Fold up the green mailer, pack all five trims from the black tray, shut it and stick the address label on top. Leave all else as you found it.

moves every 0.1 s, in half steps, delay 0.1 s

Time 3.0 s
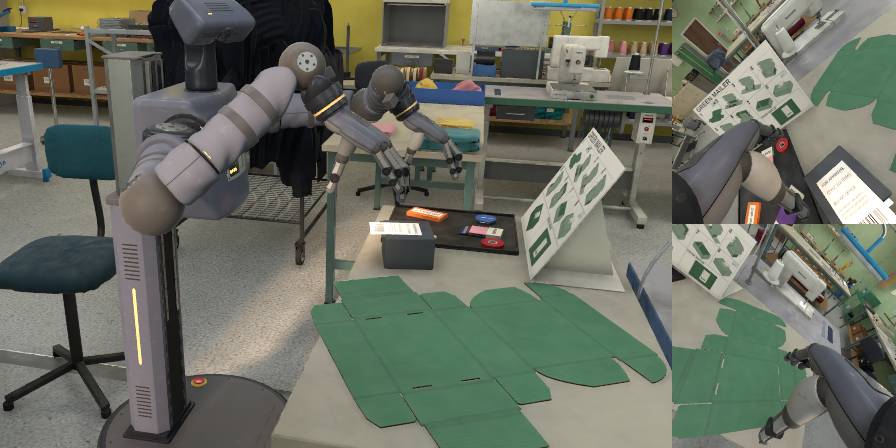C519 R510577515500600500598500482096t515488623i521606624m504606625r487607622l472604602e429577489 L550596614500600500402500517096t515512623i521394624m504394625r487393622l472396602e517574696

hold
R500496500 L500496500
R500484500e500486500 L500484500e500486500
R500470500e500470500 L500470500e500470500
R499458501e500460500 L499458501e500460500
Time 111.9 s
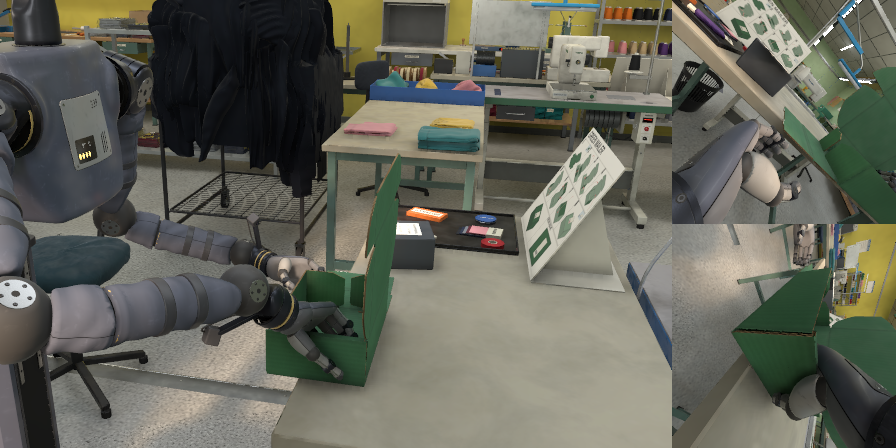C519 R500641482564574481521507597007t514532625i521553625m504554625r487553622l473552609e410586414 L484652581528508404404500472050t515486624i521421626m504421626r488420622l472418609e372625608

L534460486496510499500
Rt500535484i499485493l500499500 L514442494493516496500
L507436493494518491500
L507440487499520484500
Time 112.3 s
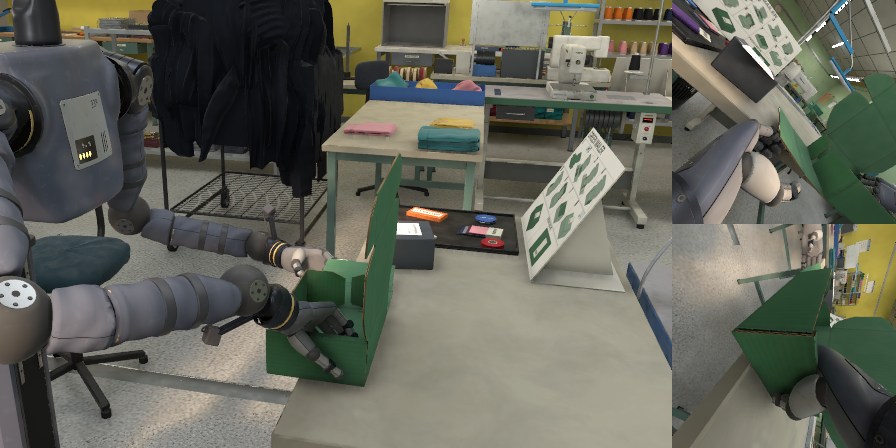C519 R500641482564574481522507597007t514532624i521553625m504554625r487553622l473552609e410586414 L489642578519503402402501481050t515486624i521421626m504421626r488420622l472418609e380625612

L507452482504518476500
Rl501498499 L509466477510514470500i501500499
L509476475512514469500
L507480473513514468500
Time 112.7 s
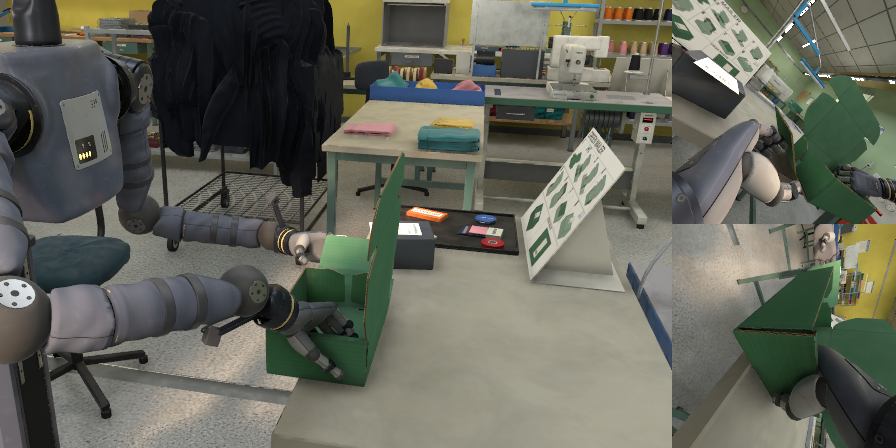C519 R500641481564574481521507597007t514532624i521554625m504554625r487553622l472552609e410586413 L490633574507506400402521494050t515486624i521421625m504421626r488420622l472418609e385625613

L507480473513512468500
L509482475513512468500
L509486477514514469500
L510488479514514469500i500499501
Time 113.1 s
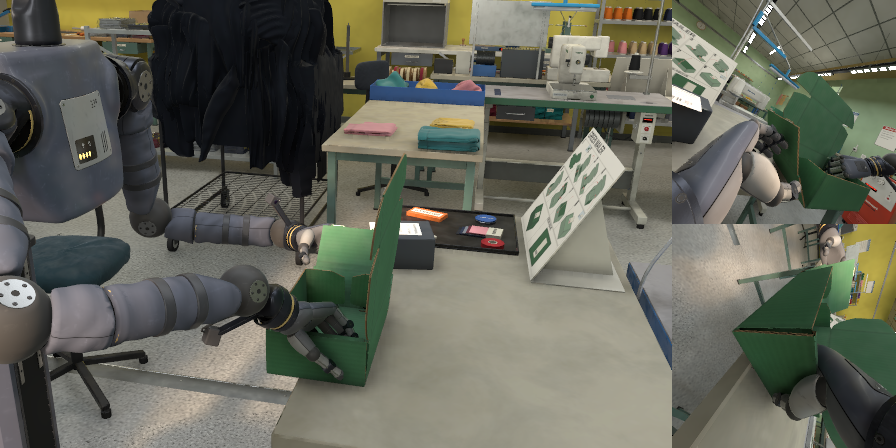C519 R500641481564574481521507597007t514532624i521554625m504554625r487553622l472552609e410586414 L491629568500515401411544507050t515486624i521421625m504421626r488420622l472418609e392626611

L510490479512512469500
L510492479512512469500
L510494479513514468500
L512494480514514469500
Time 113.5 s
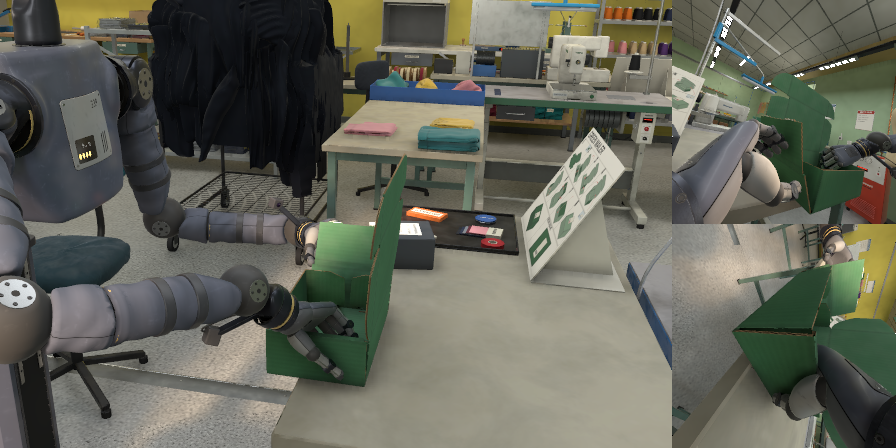C519 R500641481564574480522507597007t514532624i521554625m504554625r487553622l472552609e410586414 L492627564495525403425563520050t515486624i521421626m504421626r488420622l472418609e400625609

L512494480514512469500
L512494480513512468500
L512494477513514468500e538488505
L513494476514514469500
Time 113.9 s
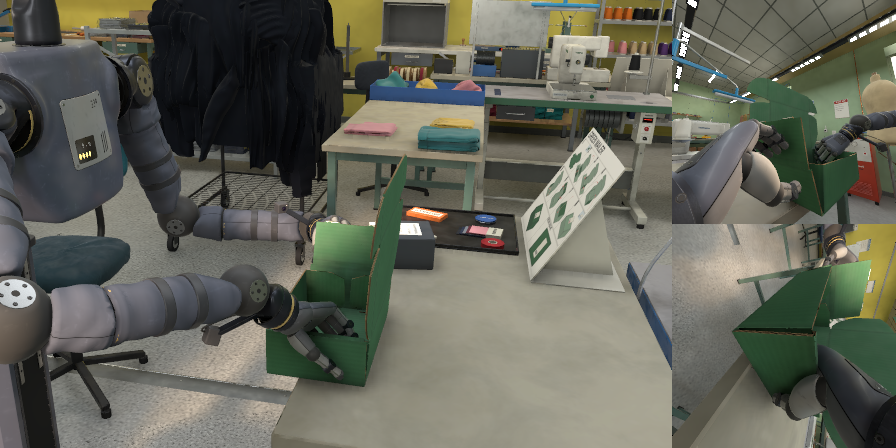C519 R500641481564574480522507597007t514532624i521554625m504554625r487553622l472552609e410586414 L494625560493536407446577533050t515486624i521421626m504421626r488420622l472418609e409624609

L514494475513512470500i500499500
L514492472512512469500
L516494470513512468500
L517496469514512469500
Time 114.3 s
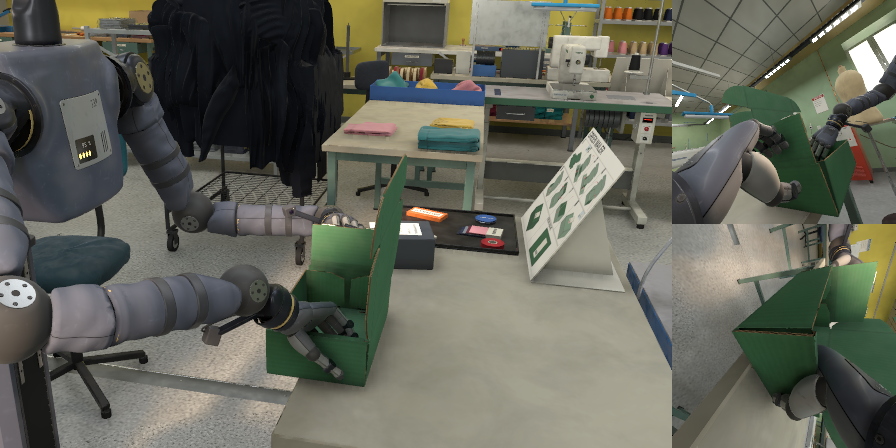C519 R500641481564574480522507597007t514532624i521554625m504554625r487553622l472552609e410586414 L497624554495547412473584547050t515486624i521421625m504421626r488420622l472418609e419621608

L522500465513512470500
L524502459513512470500
L527504456513508473500i500499500
L523506458516506476500
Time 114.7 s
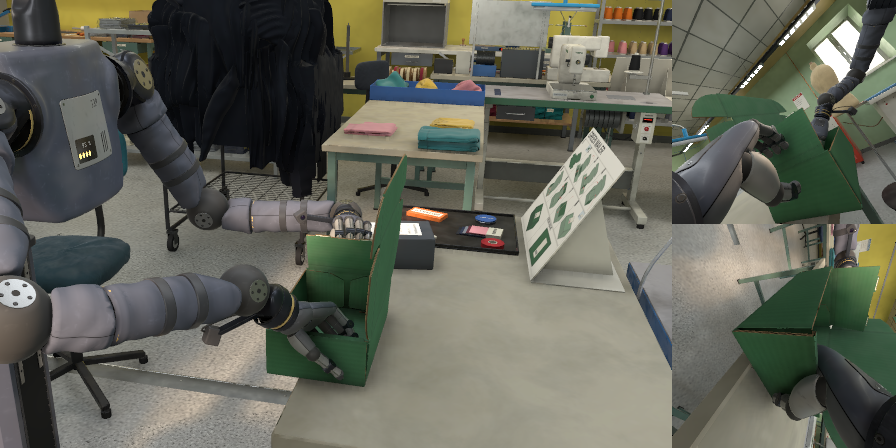C519 R500641481564574480522507597007t514532624i521554625m504554625r487553622l472552609e410586414 L501624547498555417494583555050t515486624i521422625m504421626r488420622l472418609e426618605

L516508468520500478500i500498500
L510506479524494476500
L506506486527494476500e490500521
L504506487527494476500e490498527
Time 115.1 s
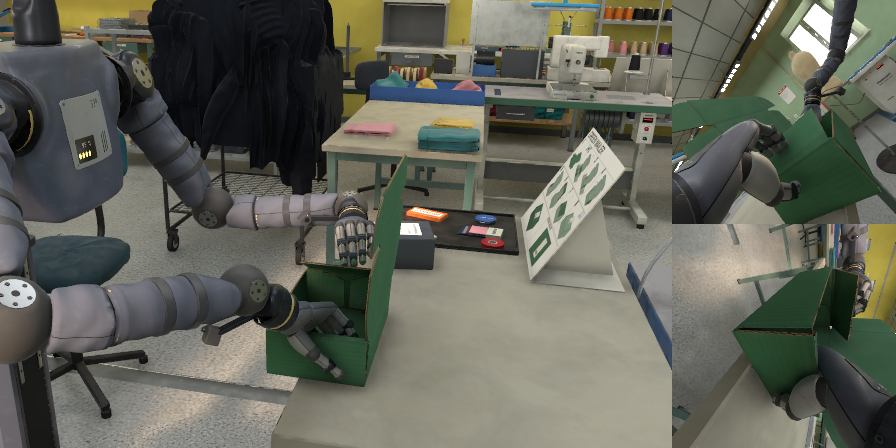C519 R500641481564574480522507597007t514532624i521554625m504554625r487553622l472552609e410586414 L505625541510567426509573568051t515486624i521419625m504421626r488420622l472418609e429617604

L504508487526492475500
L504506487526492475500i499501500
L504506487529494475500
L506510489527494476500i500502500
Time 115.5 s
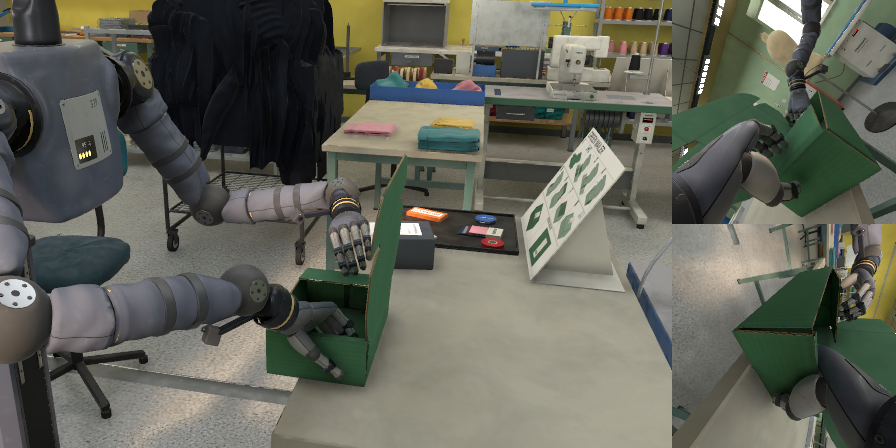C519 R500641481564574480522507597007t514532624i521554625m504554625r487553622l472552609e410586414 L506626540528576442518556581051t515486624i521419625m504421626r488420622l472418609e427617608

L509514489526494475500
L510516490526492475500i500503501
L510518490526492475500
L510520490526494475500i500503500
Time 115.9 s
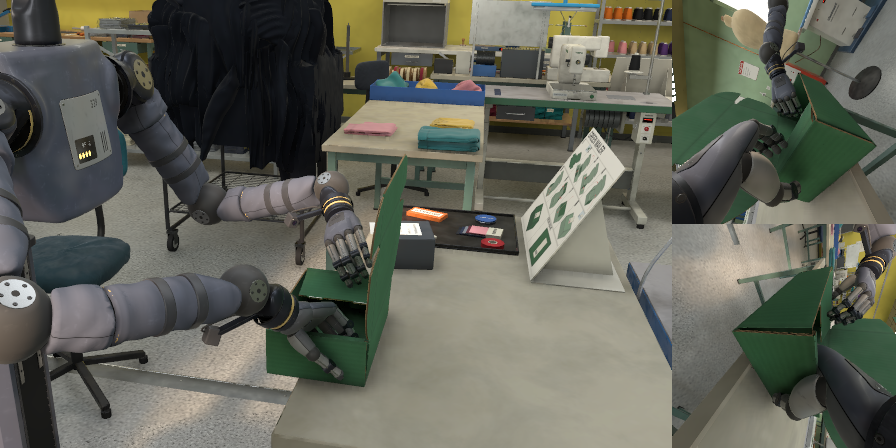C519 R500641481564574480522507597007t514532624i521554625m504554625r487553622l472552609e410586414 L508629538546579459522534591051t515486624i521419626m504421626r488420622l472418609e426617610

L510520490526494475500i500503500
L511522492527494476500
L511522492527494476500i501503500
L510520493524494476500t500496500i501502500m500505500r500504500l500504500
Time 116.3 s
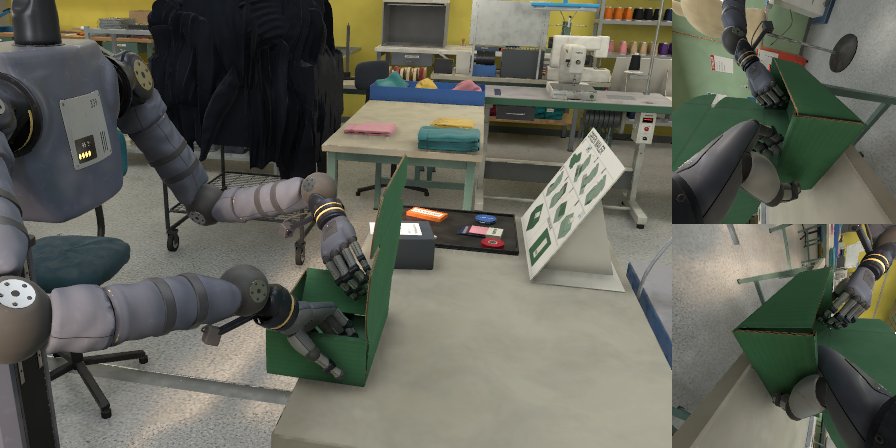C519 R500641481564574480522507597007t514532624i521554625m504554625r487553622l472552609e410586414 L510632537562575477522511597051t515486624i520420626m504421626r488420622l472418609e424618611

L507518499516496485500t500495500i501501500r500505500l500505500
L506514503t500495500m500505500r500505500
Rt499534485m500494498l502498499 L504512507t500496500m500505500r500505500l500505500
L506510509t500496500m500505500r500505500l500505500
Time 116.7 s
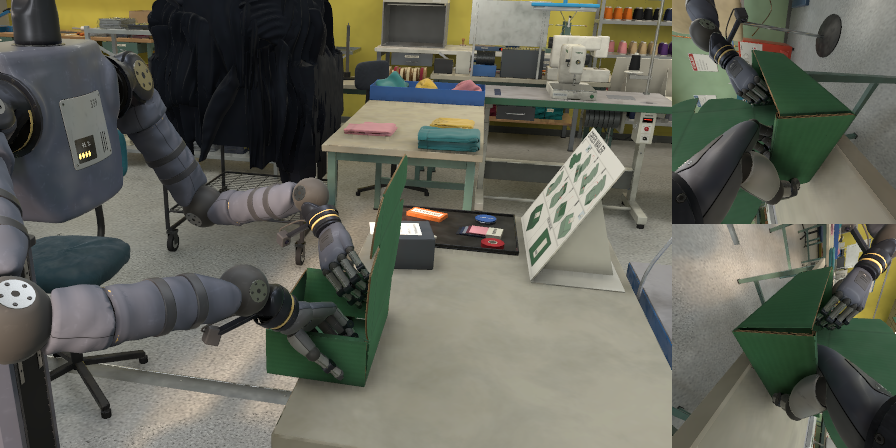C519 R500641481564574480522507597007t514532624i521554625m504554625r487553622l473552608e410586414 L511635537570570485521500598044t515482624i521420626m504426626r488425622l472423609e423618610

L506510509t500496500i500501500m500506500r500505500l500505500
L504508507t500496500m500500499r500505500l500505500
L504508507t500496500m500500499r500505500l500505500
L506506509t500496500r500505500l500505500
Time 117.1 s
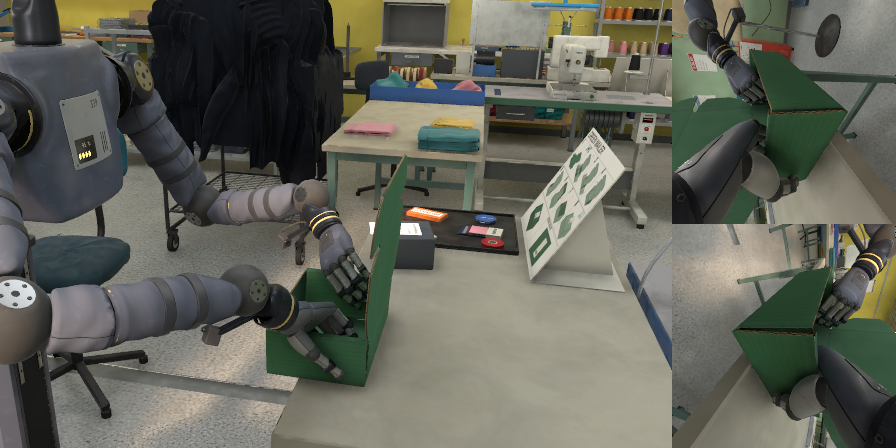C519 R500641481564574480522507597007t514532624i521554625m504554625r487553622l473552608e410586414 L511636538570570485521500598038t515477624i521420626m504427626r488431622l472429609e423618611

L504504507t500496500r500505500l500505500
L504502507t500496500m500501500r500501500l500505500
L506500509t500496500m500501500l500506500
L506498509t500496500l500506500
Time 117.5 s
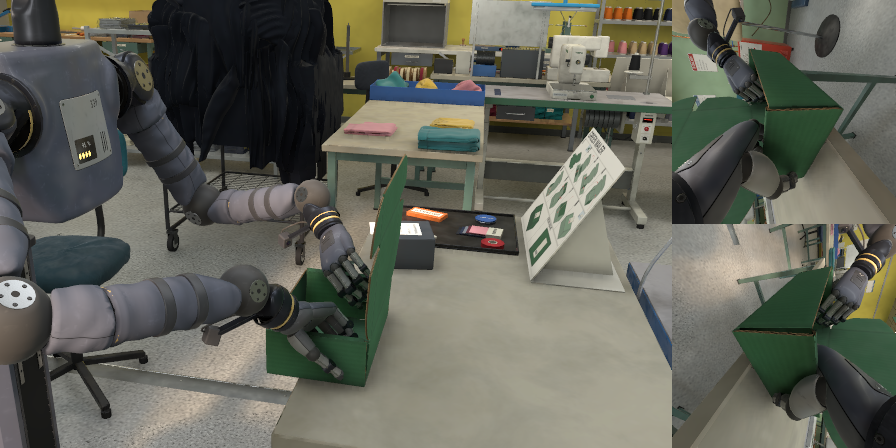C519 R500641481564574480522507597007t514532624i521554625m504554625r487553622l473552608e410586414 L512636539569570485521500598035t515473624i521420626m504426625r487432623l472435609e423618612

L506496509t500496500m500501500l500506500
L504494507t500496500l501506500
Lt500496500l501500500
Rt500534485l501499499 L503498503t500496500i500500499
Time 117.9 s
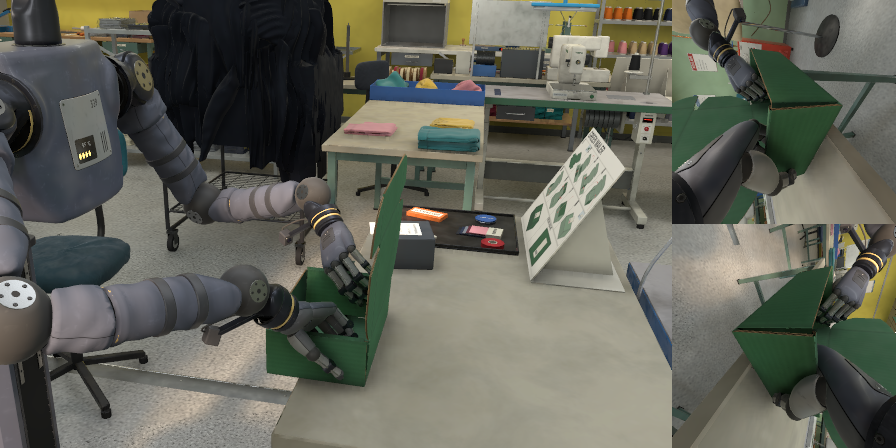C519 R500641482564574481522507597007t514532624i521554625m504554625r487553622l473552608e410586414 L512635540569571485521500598031t515468624i521419626m504425626r488432622l472443609e423618613

Lt500496500
Lt500496500
Lt500500499i500501500r500496499l499492500
Lt501489496i500507500m500505499l500486500
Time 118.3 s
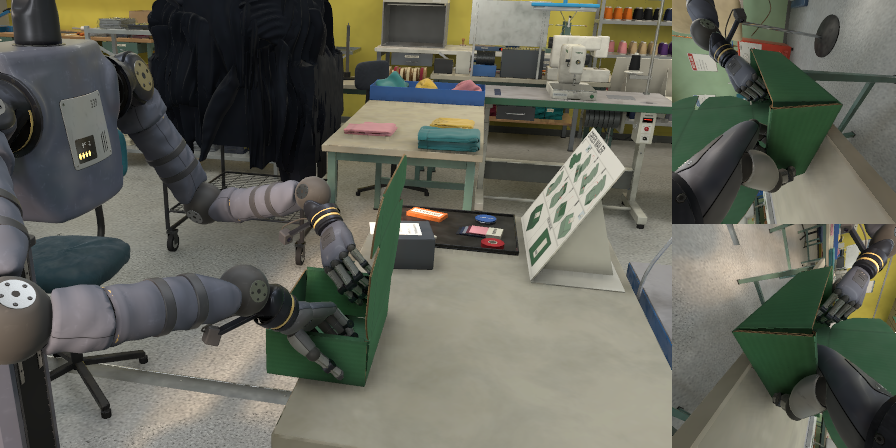C519 R500641482564574481522507597007t514532624i521554625m504554625r487553622l473552608e410586414 L512635541569571485521500598028t516465625i521418625m504425626r487432622l473440609e423618613

Rl500499500 Lt502477490i500514499m501509497
Lt503470486i500518497m501512496r500499500
Lt502476489i500513498m501509497r500503499
Lt503476489i499513498m500510498l500501500
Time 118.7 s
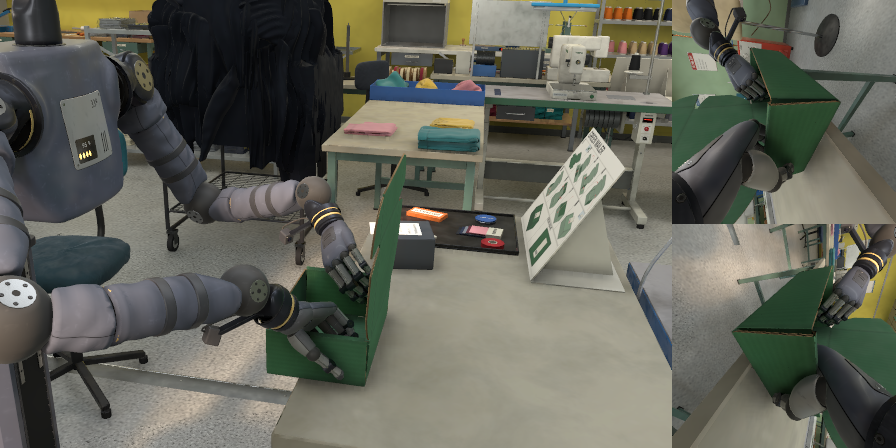C519 R500641482564574481522507597007t514532624i521554625m504554625r487553622l473552608e410586414 L512635541569571486520500598019t516460623i521424625m504428625r487428621l473426609e423618613

Lt503475488m500510497r500504499
hold
L501500496l500501500
L501498496494500503500
L501496496489500503500
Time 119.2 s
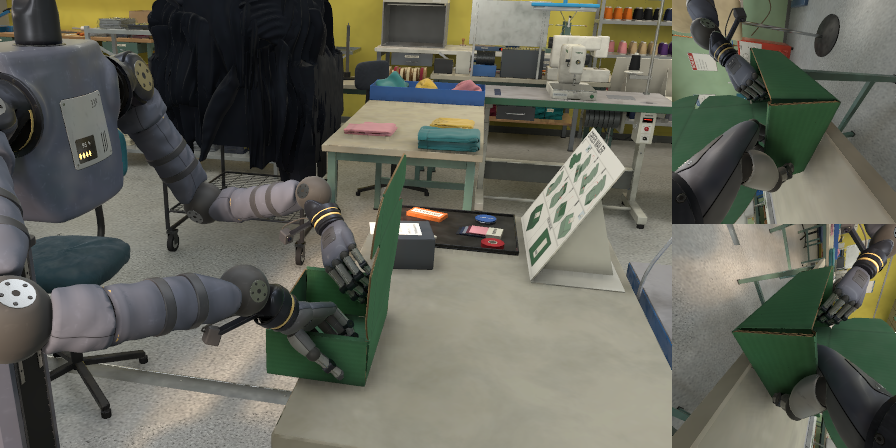C519 R500641482564574481522507597007t514532624i521554625m504554625r487553622l473552608e410586414 L512635541569571485521500598018t516460623i521425625m504428625r487432621l473427609e423618613

L501494499486498503500
L501494499486498503500
L500494497486500503500r501503500l500501500
L500494497486500503500i500508498r501504499
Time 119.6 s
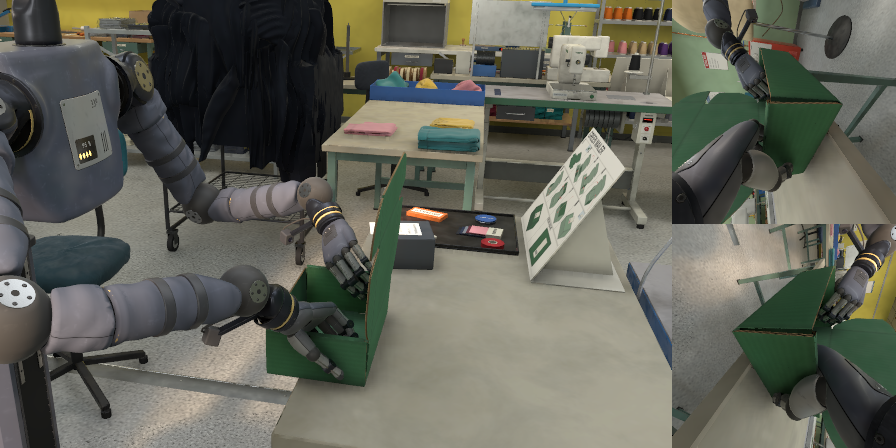C519 R500641481564574481521507597007t514532624i521554625m504554625r487553622l473552608e410586413 L512634542568570480520509598014t515458622i521428625m504429625r487430621l473428609e422618614

Rm501493497 L501494496489500503500t504475488i500508498m500510497r501505499l500502500
L500496494493500501500t504476489
hold
L500498494496500501500i500506498m500507498r500506499
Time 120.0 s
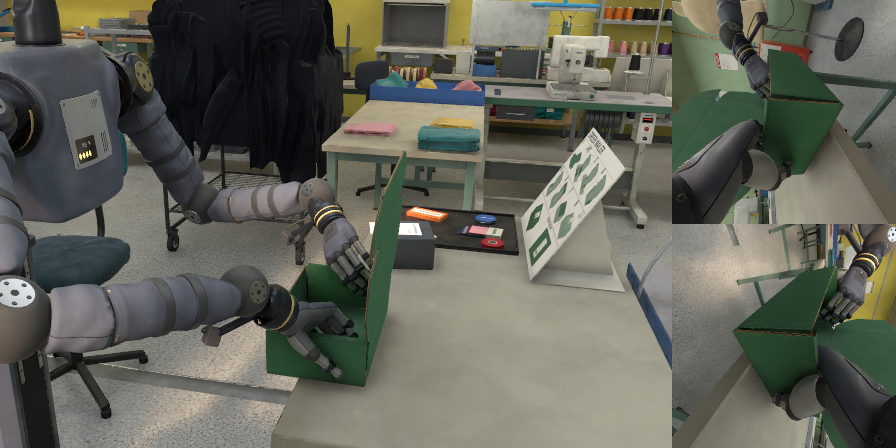C519 R500641481564574481521506598007t514532624i521554625m505554625r487553622l473552608e410586413 L512633542567570475520516597008t515456622i521434624m504432624r488430621l472428610e421618614

hold
Lt505477489
Li500505499r500507498
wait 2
Rt498528489i499489496m500495498r501497499 L500500494504500499500t504483493i500502500m500505499r500505499
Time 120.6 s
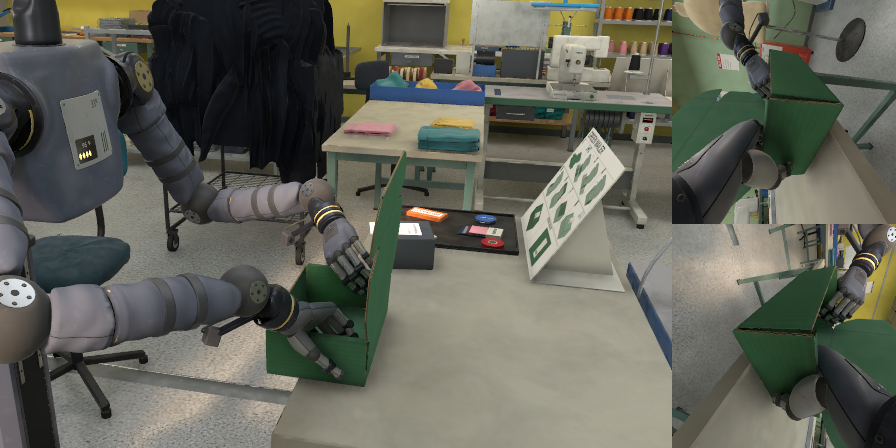C519 R500641481564574481521506597007t514532624i521554625m505554625r487553622l473552608e410586413 L512633542567570474520516597008t515457623i521434624m504432625r488430621l472428610e421618614

Rt497524492i499491497m500496499r501498499 L500502492509500497500t504487495i500499500m500504499
Rt497520493i500493498m500497499 L500504492511500497500t503491497i500498500m500503499
Rt497518494i500494498r500499500 L500508492513500499500t502493497i500497500m500502499
Rt497517495i500495498m500498499 L500508492514500497500t502494498i500497500m500501499r500503499l500501500
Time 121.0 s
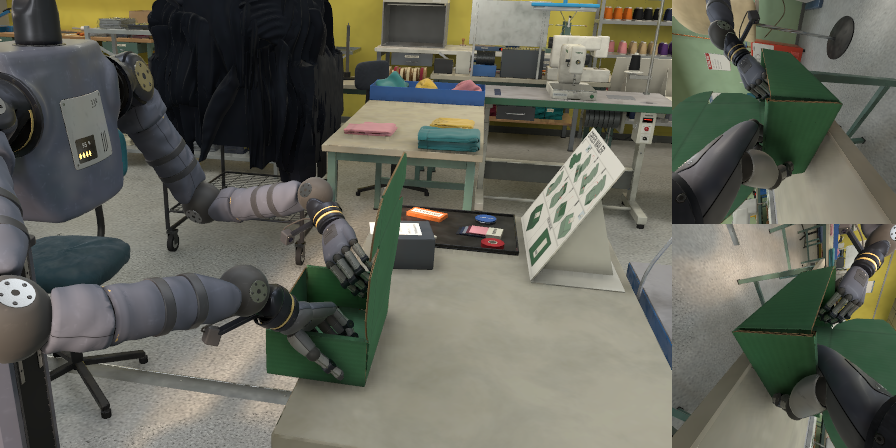C519 R500641482564574481522507597008t514532625i521554626m505554626r488554622l473552608e410586414 L512634542568570480520508598010t516458623i521433624m504433625r488431621l473430609e422618614

Rt497515495 L499508490514500497500t501495499i500497501e503502489
Rt498514496l500500501 L499510493m500499500
Ri500496499 L500512494503500500500m500500501
Rt498513496 L500516497t500492497m500502500r500499501
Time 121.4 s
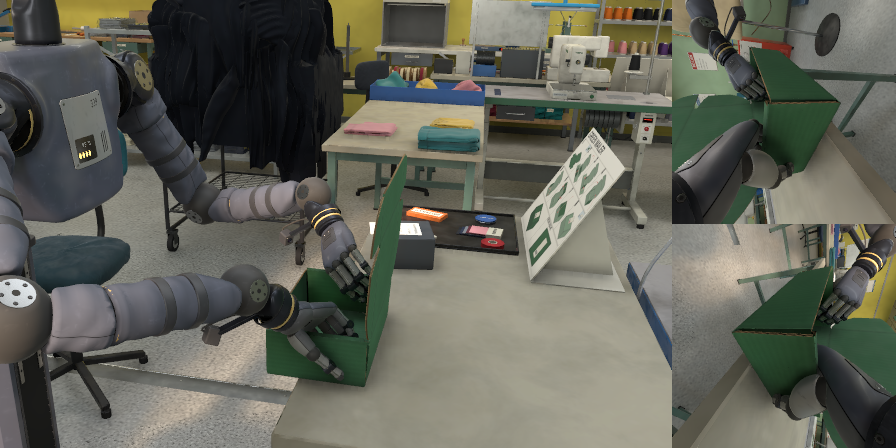C519 R500641481564574480522507597008t513531625i521554625m505554626r488554622l472553609e410586414 L512636541570570486520500598013t515459624i521429625m504432625r488433621l473430609e422618613

Rl500498499 L500516497
Rm500498499 L501516496
L500518494r500501500
L500522494t503493498
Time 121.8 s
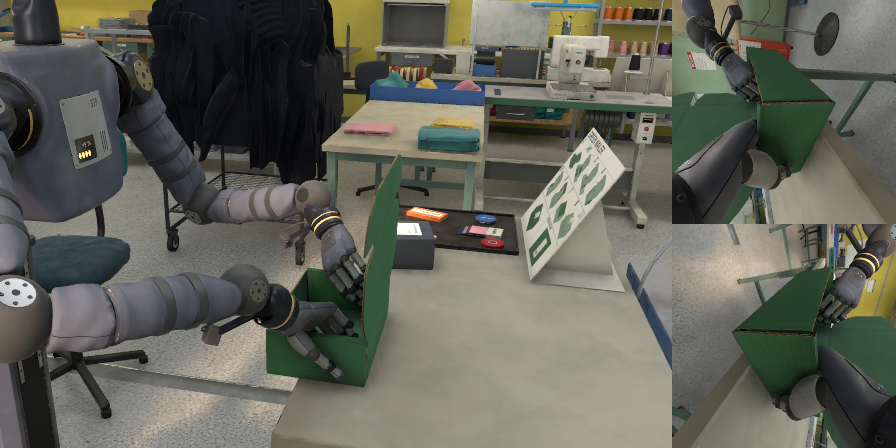C519 R500641481564574480522507597009t513531625i521554626m504554626r488554622l472552609e410586414 L512637541570570486520500598012t513458623i521429625m504433625r488432622l473430609e422618613

Rl501499500 L501526496
L500530497r500501500
Rt499512496 L501532499t503492498
Rt499512497 L501534499
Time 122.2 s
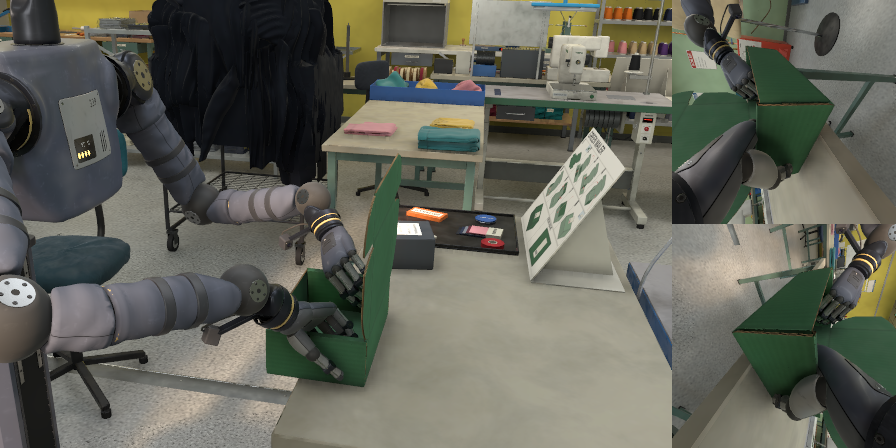C519 R500641481564574480522507597009t513531625i521554626m504554626r488554622l472552609e410586414 L512638541569571486519500598013t513459624i521429625m504434625r488433622l473430609e422618612

R503516500 L501534499r500501500
L501534499
hold
Lr500501500
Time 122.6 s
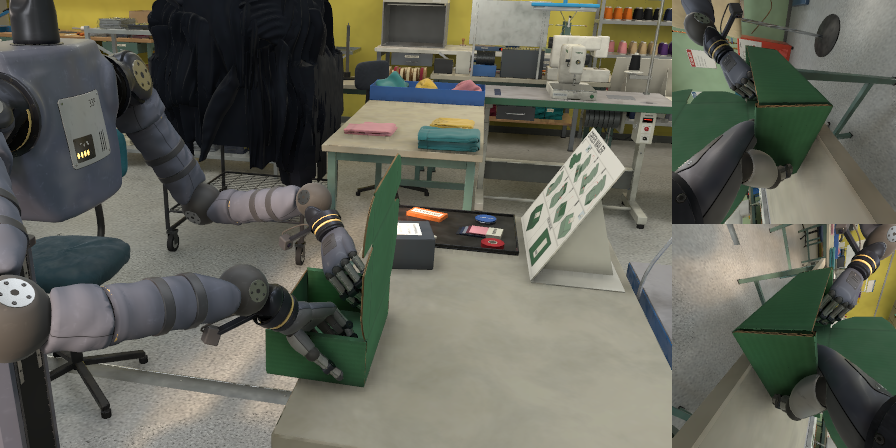C519 R500641481564574480522507597009t513531625i521554626m504554626r488554622l472552609e410586414 L512639541568572486519501598013t513460624i521429625m504434625r488434622l473430609e422618612

Lt503492497
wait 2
R503510500499500499500t501521494i499492497m500497499r500498499l501499499 L501518499500502497500t504484494i500504499m500503499r500502500l500501500
R503504500500500500500t503531488i499487494m500494497r500497499l501498499 L501506499500500500500t505474488i499510497m500505498r500503499
Rt504535485i499484493m500492496r501496498 L503504497t506469485i499512497m500507498l500502500
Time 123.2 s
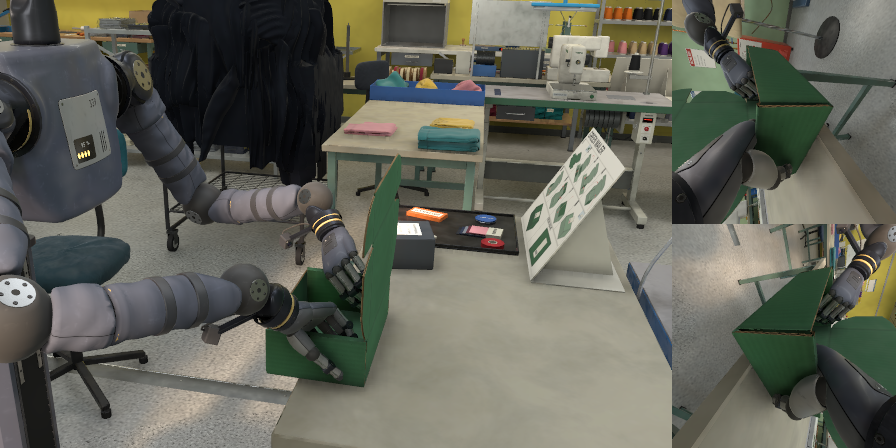C519 R500641481563575480522507597008t513531625i521554626m504554626r487554622l473552609e410586414 L512639541566573486519501598011t512459624i521431624m504435624r488434622l473431609e423618612

Lr500504499
L499504496m500508498l500502500
R501500501 L499500496i500507498l500502499
R501484501r500497499 L499484496r500505498
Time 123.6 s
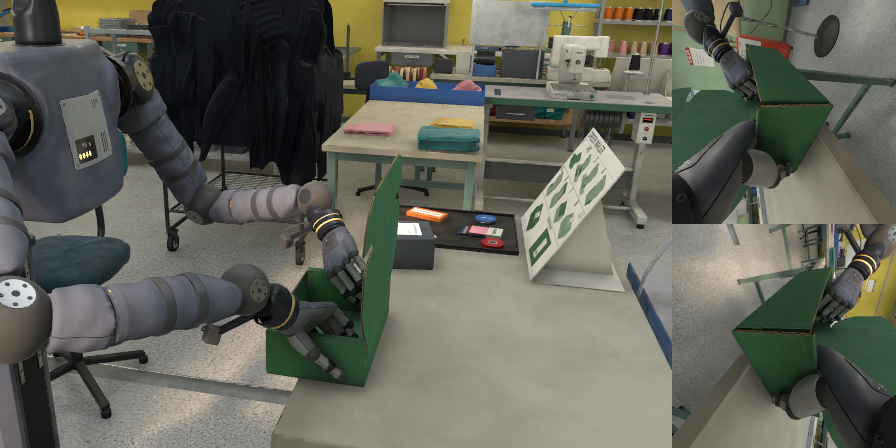C519 R500641481563575480522507597007t515532625i524554626m504554625r488553622l473552609e410586414 L512639542567573487519500598007t513457623i520435624m504435625r487434622l473433609e423618612

R501466501 L499464496m501508497
R501452501e507476490 L497450497e508496500
R500444503500498500500 L494444497499498499500e510496499
R501434501500496500500 L492432497499496499500r501504499e513494499
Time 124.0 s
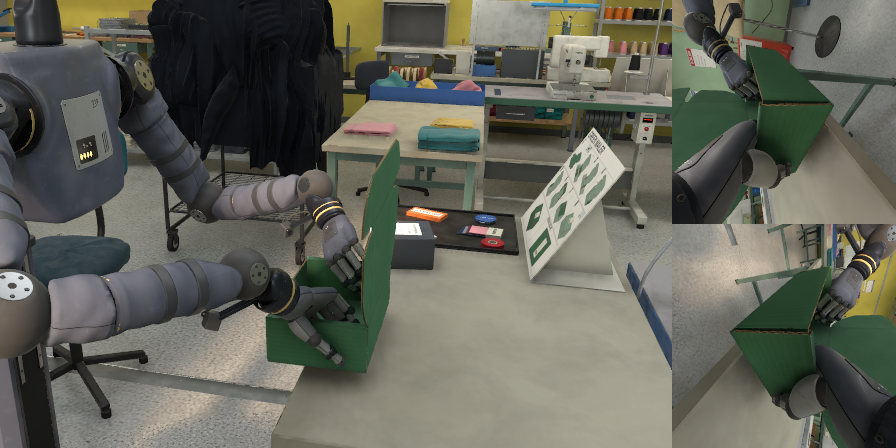C519 R501631481564574481521507597007t515532625i524554626m504554625r488553622l473552609e411582411 L512630541568573488518500598007t513457623i521435624m505435625r487435621l473434609e425617613

R503426503500494500500i495484492r500496498l501498499 L490424498497496500500
R503428503501494501500 L490428498497494500500
R503440503501494501500 L489438497
R503464503 L492462497499498499500
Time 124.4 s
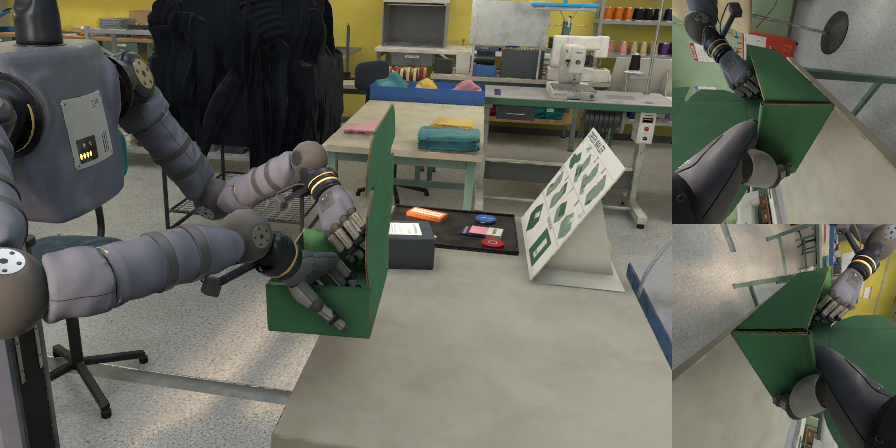C519 R501617481565575484517507598007t513532625i516553625m504554625r487553622l473552609e412575409 L510615542568573490514500599007t513457623i521435624m505435625r488435621l473434609e429614613

R501486504
R500496503
Lt504472485
Rr501497499l501499500 L497498497
R500488503e504486501 L497488497e499492496
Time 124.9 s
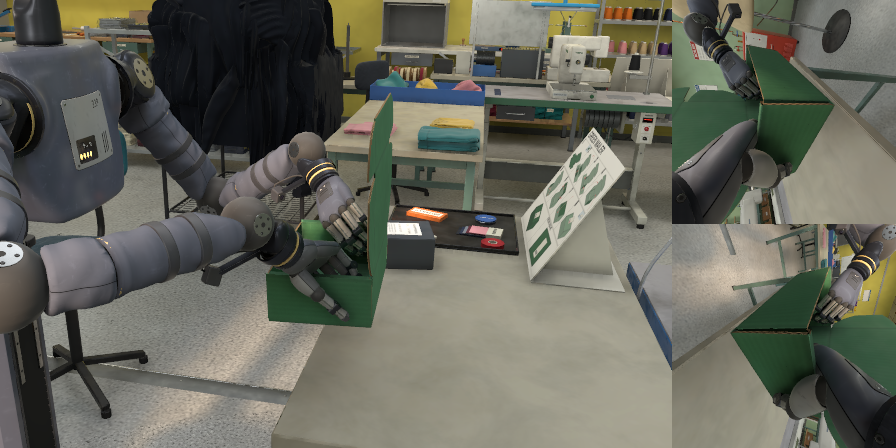C519 R501615481565575484516507598007t513532625i517553625m504554625r487553621l473552608e413574409 L510613542569572490514500599007t513457623i521435624m505435625r488435621l473434609e429614613

R500472503e504470501 L497472497e499476496
R500458503e503460500 L497458497e500462497
R500450503l500498499e503458500 L497450497e503458497
R500448503e503458500 L497448497e504458499
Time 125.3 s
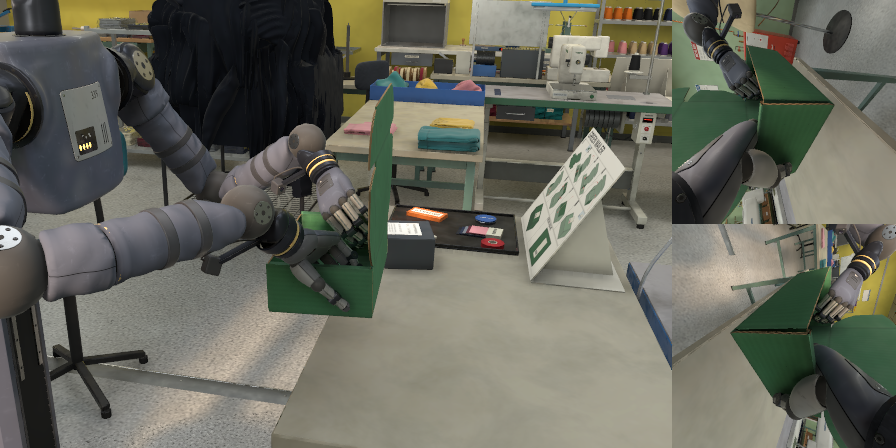C519 R501610481565574484516507598007t513532625i517553625m504554625r487553622l473552609e413568409 L510608542568572491514500599007t513457623i521435624m505435625r488435621l473434609e430609613

R500456503e501460501 L499454496e501460499
R500468503e501464501 L499468496e494462500
Re500478503 Le493478499
hold
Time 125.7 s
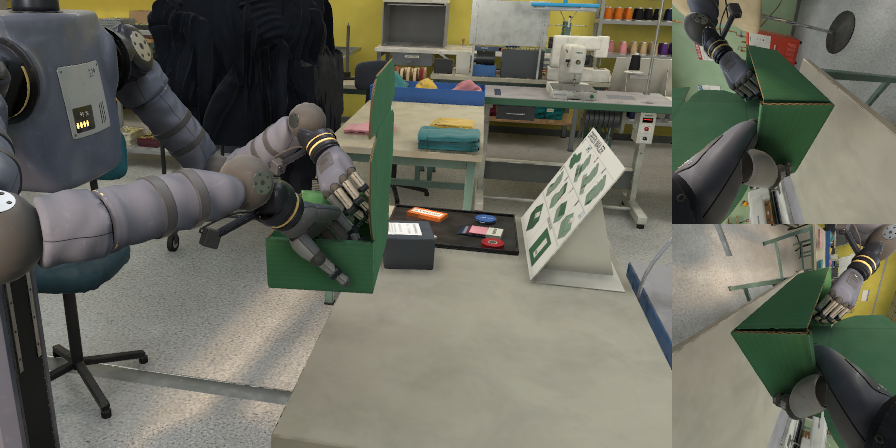C519 R501600481565574484516507598007t513532625i517553625m504554625r487553622l472552609e413559409 L510598542568572490514500599007t513457623i521435624m505435625r488435621l473434609e430600613

Rl499499500 L497500497
hold
hold
B500500501
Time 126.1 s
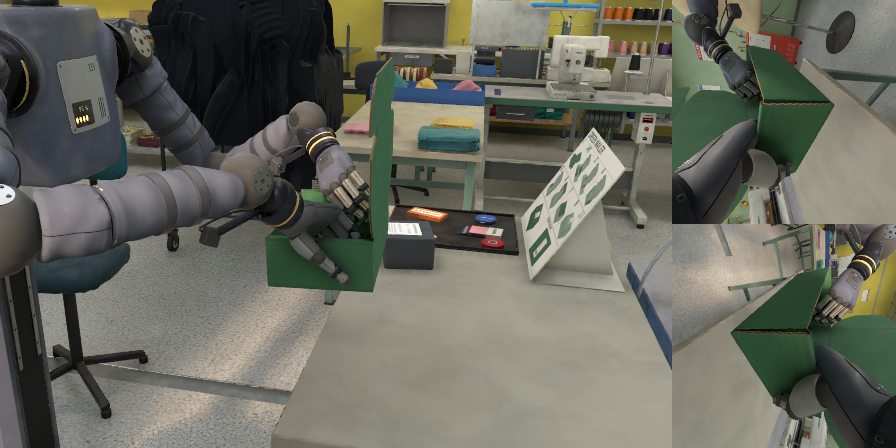C519 R501600481565575484516507598007t513532625i517553625m504554625r487553622l471552609e413558409 L510598542568572490514500599007t513457623i521435624m505435625r488435621l473434609e429599613

Rt503535485i503483493l500498500 B500500506
B500500516
B500500527
R501498507l500497499 B500500538
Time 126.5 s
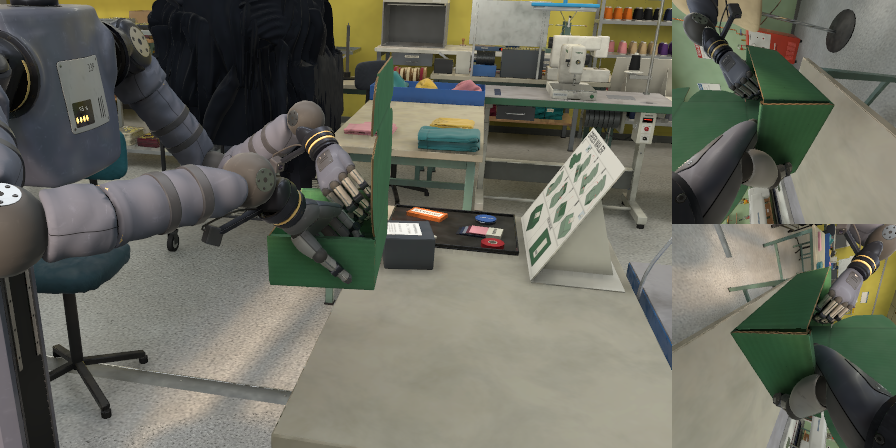C519 R502600484565574486514507599007t513532625i517553625m504554625r487553622l471552609e415558410 L510598545569572492512500599007t513457623i521435624m505435625r488435621l473434609e428599614

L499498501497500500500 B500500548
Lt504472486i500507498 B500500556
R500498506 B500500563
B500500569
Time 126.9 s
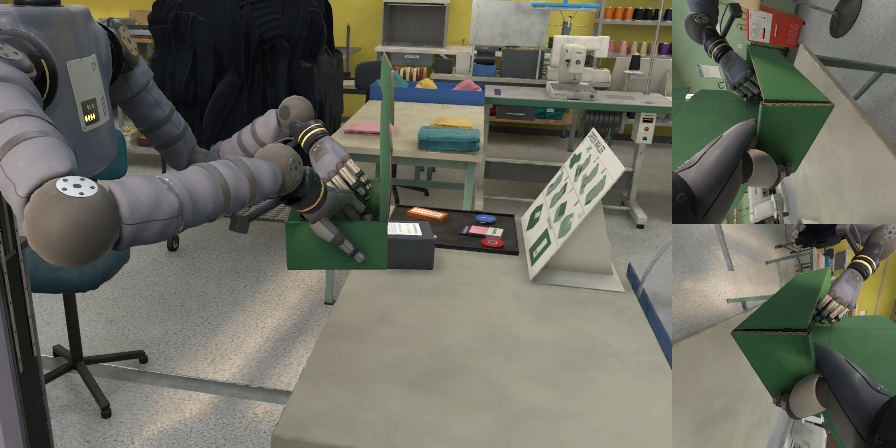C519 R508600504567574495500507600007t513532625i518553625m504554625r487553622l471551609e432558418 L507598566569572502497500600007t513457623i521435624m505435625r488435621l473434609e416599623

R500498506500500500500 B500500574
L496498499 B500500576
Lm500508496 B500500577
Lt503472486 B500500576
